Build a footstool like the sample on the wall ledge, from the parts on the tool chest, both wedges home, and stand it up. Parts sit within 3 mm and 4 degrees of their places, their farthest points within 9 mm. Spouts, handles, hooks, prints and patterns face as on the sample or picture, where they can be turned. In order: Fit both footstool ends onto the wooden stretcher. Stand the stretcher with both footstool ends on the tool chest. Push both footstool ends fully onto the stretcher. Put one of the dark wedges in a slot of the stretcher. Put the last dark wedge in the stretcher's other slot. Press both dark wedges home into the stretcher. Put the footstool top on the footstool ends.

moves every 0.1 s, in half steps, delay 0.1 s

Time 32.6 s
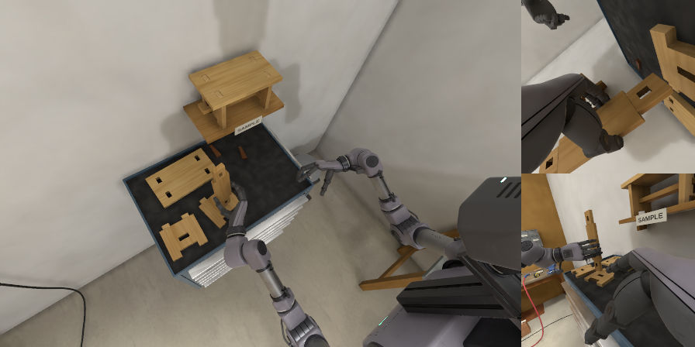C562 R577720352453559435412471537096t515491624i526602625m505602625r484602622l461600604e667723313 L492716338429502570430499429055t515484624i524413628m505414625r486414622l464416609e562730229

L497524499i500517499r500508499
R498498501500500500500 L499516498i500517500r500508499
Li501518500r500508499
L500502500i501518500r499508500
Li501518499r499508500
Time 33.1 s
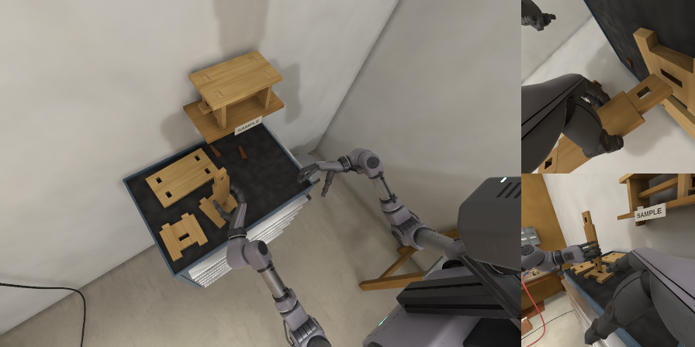C562 R577720352454560435411474538096t515491624i526602625m505602625r484602622l461600604e667723312 L492721337426500568432496427055t515484624i524413628m505414625r486414621l464416609e565730228

Li501518499r499508500
L500502500i501518499r499508499
L499504503i501517499r499508499
L499508503i501517500r499508499
L498508504i501517500r499508500
L498510501i501518500r499508500
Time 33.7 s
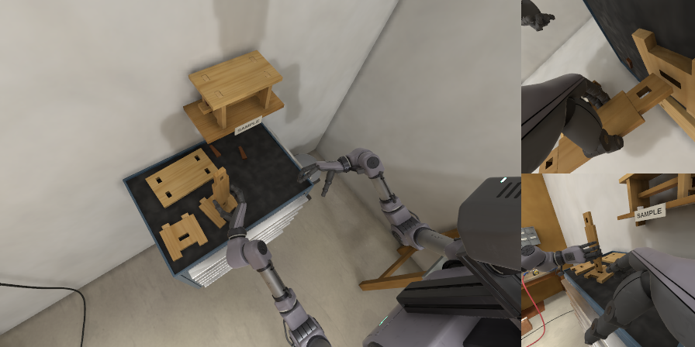C562 R577720352454560435411474538096t515491624i526602625m505602625r484602622l461600604e667723312 L492722337427500568432496427055t515484624i524413628m505414625r486414622l464416609e564730228

L498510501i501518499r499508500
L498512501i501518499r499508499
L500512500i501518499r499508499
L500512500i501517500r499508499
L502512499i501517500r499508499
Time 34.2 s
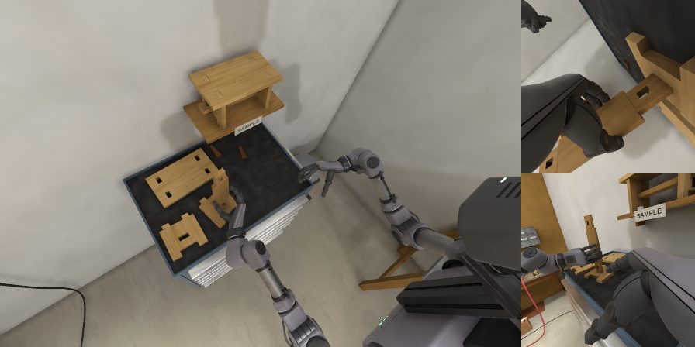C562 R577720352454560435411474538096t515491624i526602625m505602625r484602622l461600604e667723312 L491725338427500568432496427055t515484624i524413628m505414625r486414622l464416609e564731228

L502514499501500502500i501518500r499508500
L502516499i501518499r499508500
R502502499 L501518497500500500500i501518499r499508500
L502518496i501518499r499508499
L502516496500500500500i501517500r499508499
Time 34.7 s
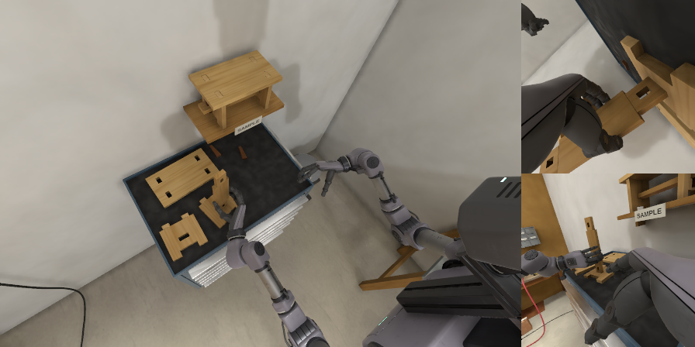C562 R577720352454560435411474538096t515491624i526602625m505602625r484602622l461600604e667723312 L491727338426498568432497426055t514484624i524413628m505414625r486413622l464416609e564731227

L501514497i501517500r499508499
L502512499i501517500r499508500
Lt506452481i501518499r499508500
Li501518499r499508500
Li501517499r499508499
Li501517500r499508499
